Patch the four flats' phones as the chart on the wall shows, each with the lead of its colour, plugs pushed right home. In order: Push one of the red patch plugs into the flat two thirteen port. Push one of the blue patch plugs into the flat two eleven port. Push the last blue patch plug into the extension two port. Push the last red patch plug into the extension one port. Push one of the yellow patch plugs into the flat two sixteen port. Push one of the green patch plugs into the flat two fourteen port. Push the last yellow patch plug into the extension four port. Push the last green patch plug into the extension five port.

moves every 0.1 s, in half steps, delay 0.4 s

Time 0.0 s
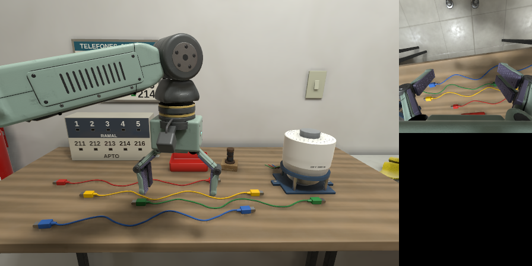C518 R488562339500600500401500513120e416524290

hold
B501502500
B502507500
B505513500
B507519500
B509525500
B511530500
B513535500
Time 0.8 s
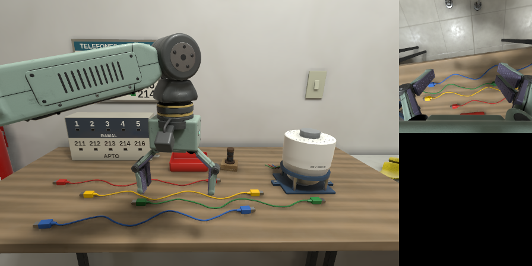C518 R487562340500600500401500513120e415524290

B514538500
B514539500
B515540500
B515539500
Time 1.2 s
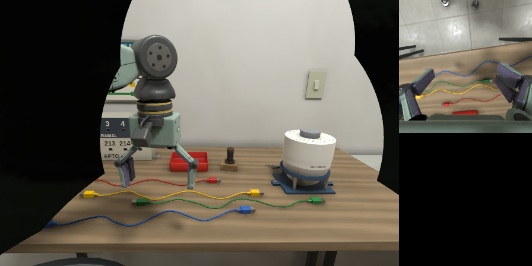C518 R476562346500600500401500513120e405524296

B514539500
B513537501
B512533501
B511529500
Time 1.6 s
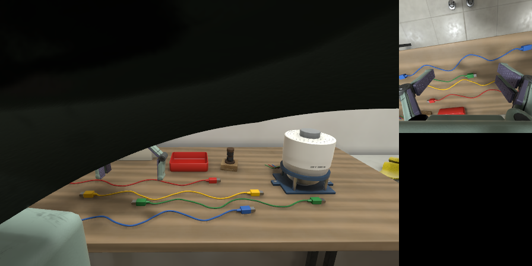C518 R459562355500600500401500513120e389524304

B509523500
B506517500
B504511500
B502505500
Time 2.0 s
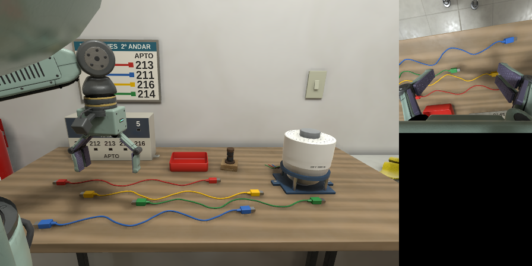C518 R444562363500600500401500513120e374524312

hold
hold
hold
hold
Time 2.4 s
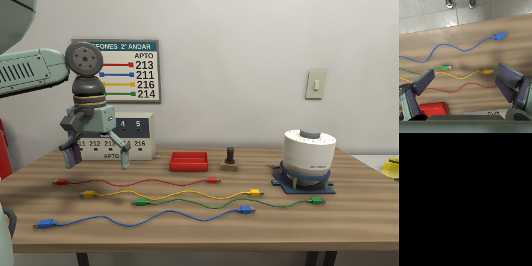C518 R438562366500600500401500513120e366524316

hold
R502500499
R509500496499496496500
R518498491497492490500
R529496486494490485500e499498496
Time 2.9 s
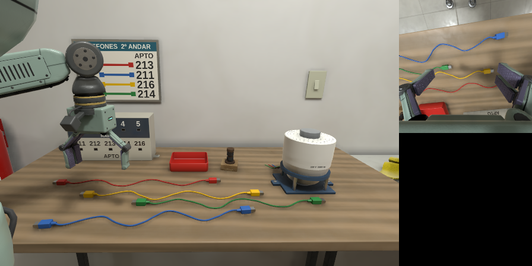C518 R438562366500600500401500513120e366524316

R542494479492486479500e498498494
R552490473488480474500e497500492
R562484469484476469500e497500492
R571476464479470466500e496500491
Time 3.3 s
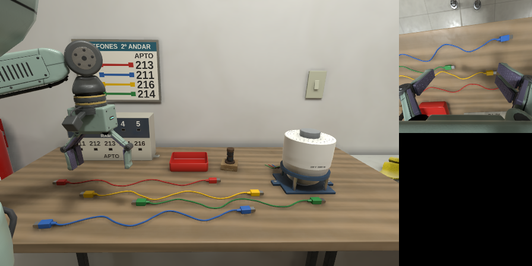C518 R441562365505600499401505509120e366525316

R579464458473464460500e494502489
R582452456466462458500e492506489
R585438453459458456500e492508489
R586422455451454454500e492506486
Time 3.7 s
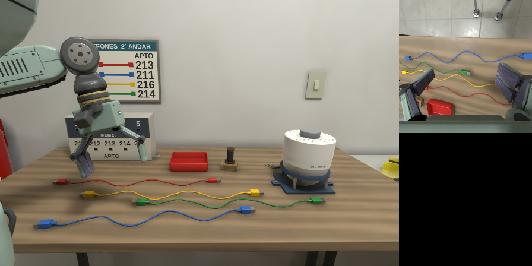C518 R453559358526596491404525491120e365524315

R583406457441452454500e492504486
R580390463430452453500e492506486
R568380474422452453500e491508484
R558368487411452455500e490508483
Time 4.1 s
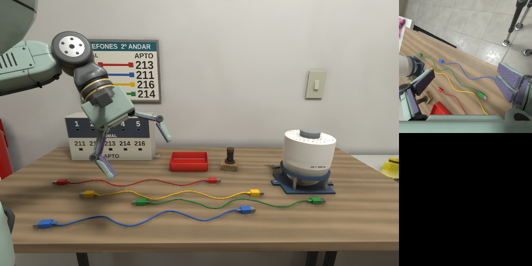C518 R471547348558579480423545454120e364524312

R541364502405456457500e491508484
R528364517395460457500e490510483
R512368533389464456500
R499378548383468458500
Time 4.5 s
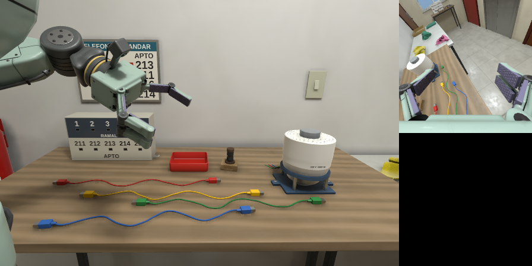C518 R488523341587542474462526411120e363524309

R484398562382472459500
R474420572380476457500
R466444578380482457500
R461468582380484457500
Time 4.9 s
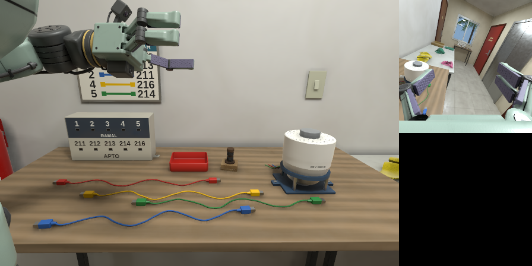C518 R493494346599496488488456411120e361524305

R459490578380486457500
R460512570383488458500
R462532563389490459500
R466548551396490461500e495506486
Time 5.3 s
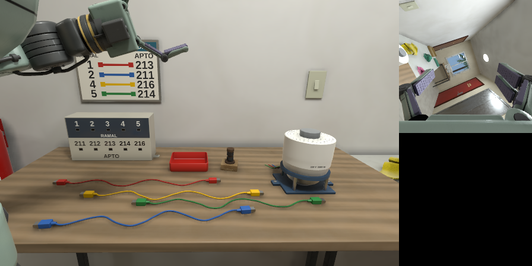C518 R487478362593471522476406477120e360525301

R469558538401490465500e495502484
R474566525406490468500
R478570514413490471500
R482568503420490473500
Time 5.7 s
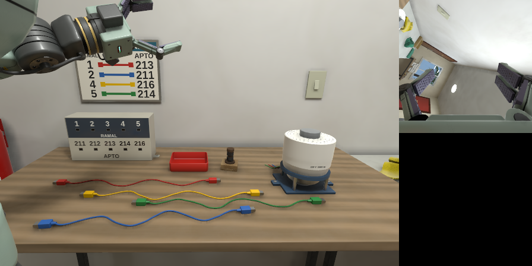C518 R479482377582477553448431550120e358525297

R488564494428490477500
R490560487438492481500
R492554483446492485500
R495546484453492488500
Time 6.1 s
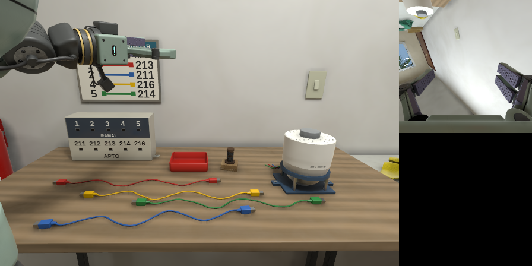C518 R474497382574502567433492574120e357526293

R498536484463494490500
R498526487472496493500
R497518490482498496500
R499508496492498499500
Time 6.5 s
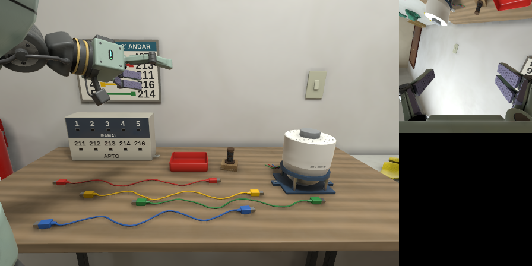C518 R471509379571522566430534563120e357526291

hold
R500500500
hold
hold
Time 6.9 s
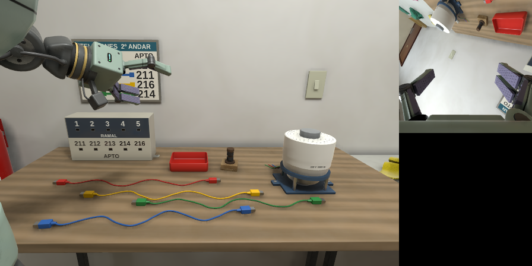C518 R471515376571531564431549553120e357526289

R475518506493490500460
R450536513483478500460
R441542514480470500460
R445540514480470500460e506482458
R450538513480470500460e505490476
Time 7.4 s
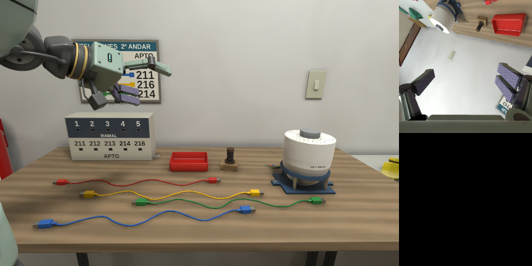C518 R470515376570532564430549552120e357525289

R451538512477470500460e504492489
R453536510477468500460e501496502
R456532511480468500460e498504517
R457530512480470500462e499506526
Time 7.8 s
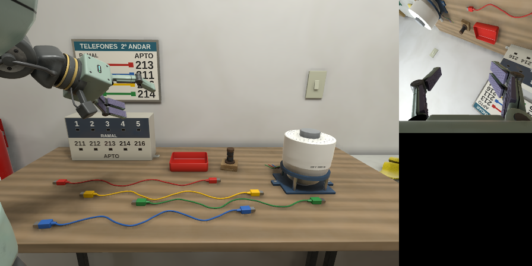C518 R458524379555542572421555528095e357523279

R458530514478470501500e502496523
R460530513478470501500e505494526
R461530512478468501500e499502536
R460530513480468500500e503500538
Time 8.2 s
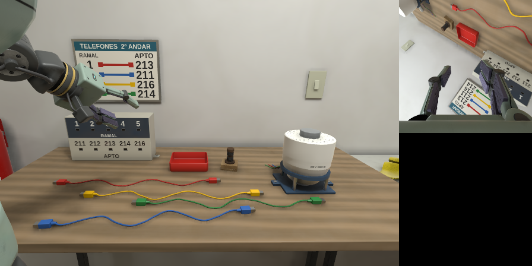C518 R448532382538554575418558500058e357523279

R460530513480468500500e505498536
R461528512478470501500e506496535
R461528512477470500500e507500540
R461530514477470500500e507502542
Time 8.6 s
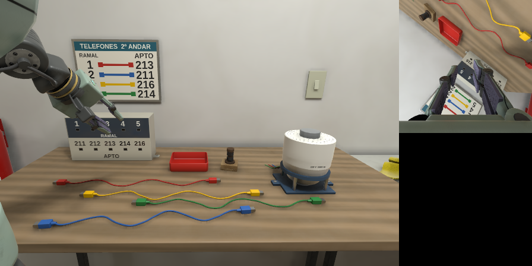C518 R439538385520566572422555471034e358523286

R461530514480470500500e505508544
R460530513480468500500e507508542
R460530513478468501500e511492532
R458530514478470501500e513492530
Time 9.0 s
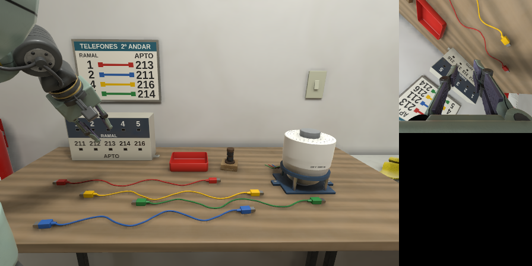C518 R430545387505577563432549446034e359524294

R458530514480470500500e509510538
R456532515480470500500e509510538
R458532517480470500500
R455534516478468501500
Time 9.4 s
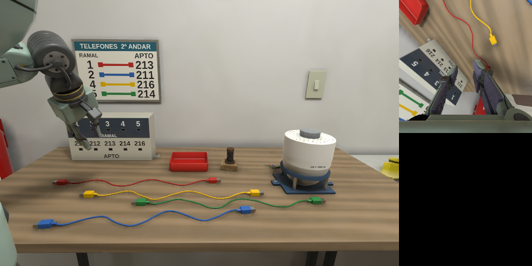C518 R421552391491586550447538424034e360524302

R454534515478470501500
R448538517480470500500
R446540518480470500500
R450544517481472502500e514498525
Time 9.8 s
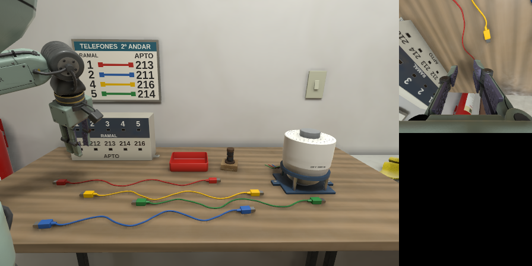C518 R411559394482593532467525409034e362525310

R452550516481472502500e515494524
R462548513486478501500e510504520
R476542508493486500500e502512513
R490530503497494500500
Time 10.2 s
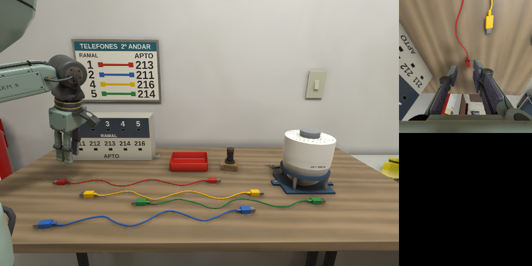C518 R400567398477597512489509401034e365526316

R496518501
R498510501
R500506500
hold
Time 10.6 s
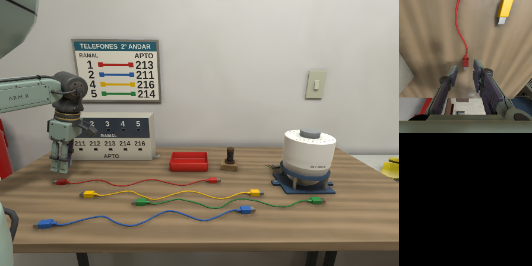C518 R393577400476597499503500400034e367527320

hold
hold
R503512500500502500494
R504526499
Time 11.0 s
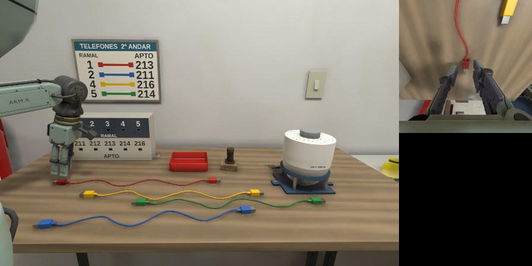C518 R393579400476597499503500400034e366528321

R506532498
R503528498
R502524499
R500520500
R500512500
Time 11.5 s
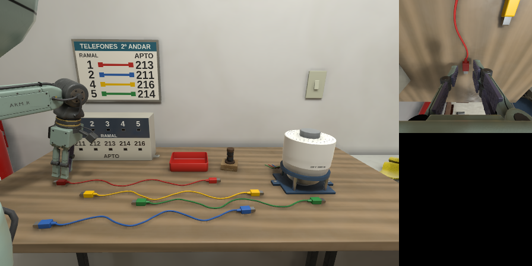C518 R393582400476597499502500400029e366530321

R500508500
hold
hold
hold
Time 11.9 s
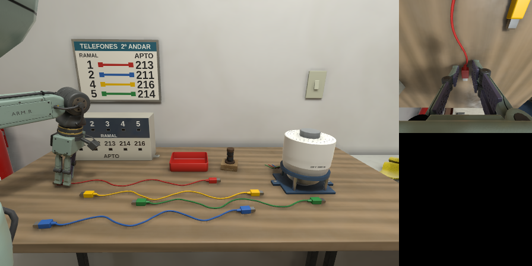C518 R393588400476597499502500400028e365533321

R500504500
R500506500
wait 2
R498504501
R497500500
hold
R498502501501500502500
hold
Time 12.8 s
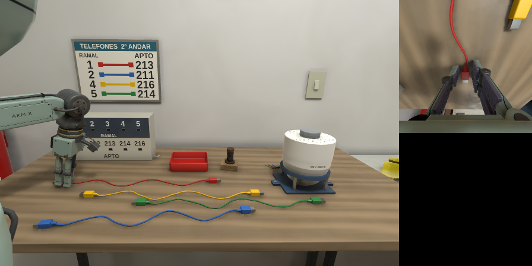C518 R393589400476597499502500400028e365533321

hold
R500502500500500500472
hold
hold
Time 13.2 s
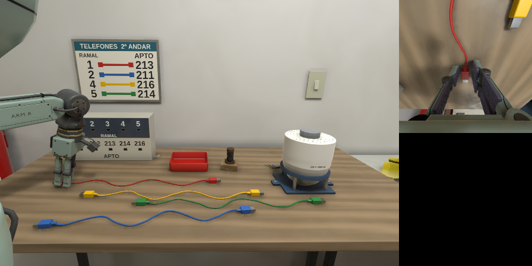C518 R393589400476597499502500400028e365533321

hold
hold
hold
hold
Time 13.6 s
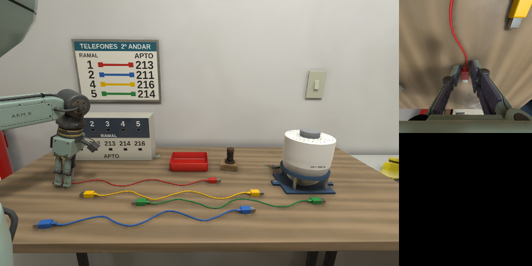C518 R393589400476597499502500400021e365533321

hold
hold
hold
R501478502500504500500e505480496
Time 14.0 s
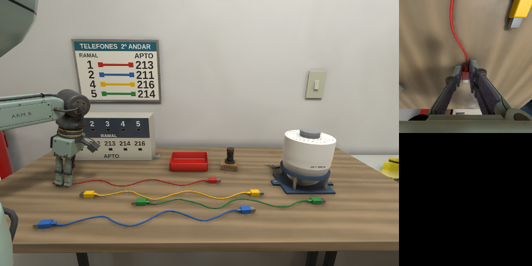C518 R393589400476597499502500400016e365533321

R502456503500510500500
R506454505500520500500
R509466508500530500500
R511474512500536500500
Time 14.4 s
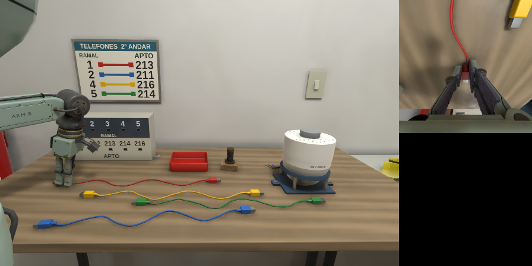C518 R393588400476597499502500400016e365533321

R512478513500536500500
R515484514500536500500
R516488515500536500500e504498505
R516490515500536500500e502498503
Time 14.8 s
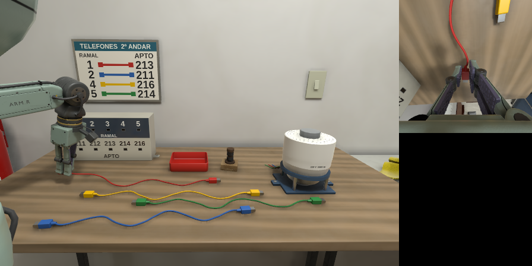C518 R395579402476597504484500401016e366529320

R515490514500536500500e500500500
R514494515500536500500
R515496516500536500500
R515498516502536499500
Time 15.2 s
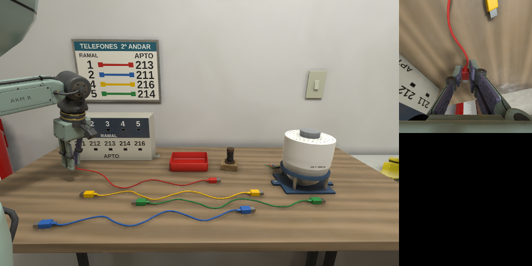C518 R398576405478597510458500409016e366529321

R515496514502534499500
R515496514500534500500
R515498516500536500500e502504506
R516498518500536500500
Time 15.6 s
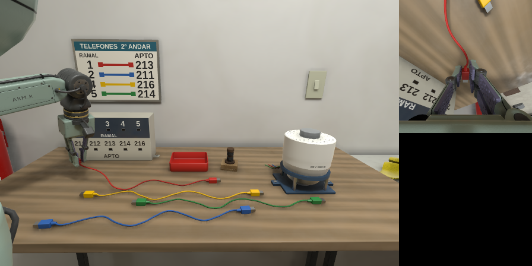C518 R401575408482597516434500425016e367530322

R516496518501536502500
R515498516501536502500
R515498516500536500500
R516500521500536500500
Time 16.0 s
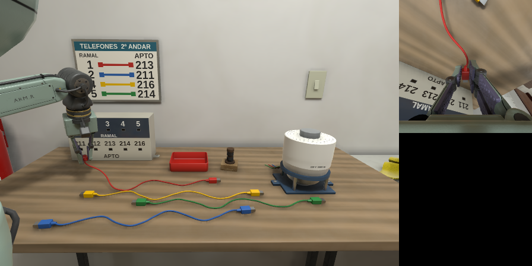C518 R405574412487597520416500445016e366532323

R517502522502536499500e505510514
R516504525502534499500e507506512
R513506528500532500500
R511514534500524500500
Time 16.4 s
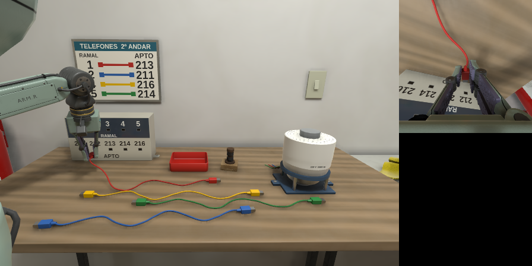C518 R408573415492597523404499470016e367535326

R505522536500512500500
R503518530
R500510520
R500504513
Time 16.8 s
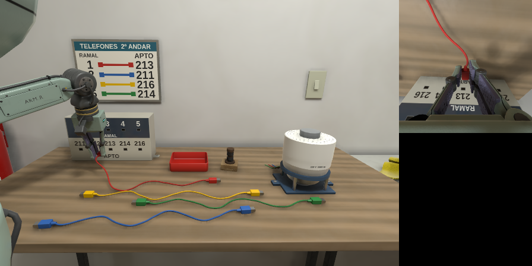C518 R412574421499597524400500495016e369537329

R499502508
R500500503
hold
hold
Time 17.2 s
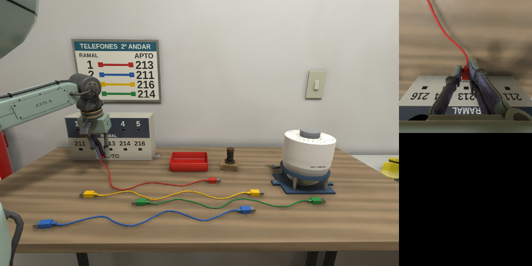C518 R412578427500597524400500498016e372540334

hold
R498500511
R496500521
R497500522
R497500520
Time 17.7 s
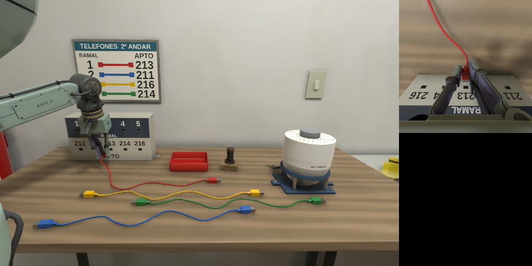C518 R412578428499597524400500498016e372540335

R500500517
R500500513
R498500511
R500500513e508494507
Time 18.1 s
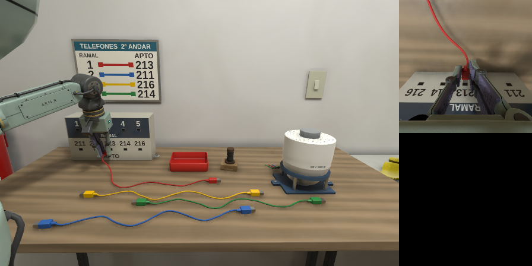C518 R411578432500597524400500498016e374540337

R501500512
R501500512
hold
R499500506
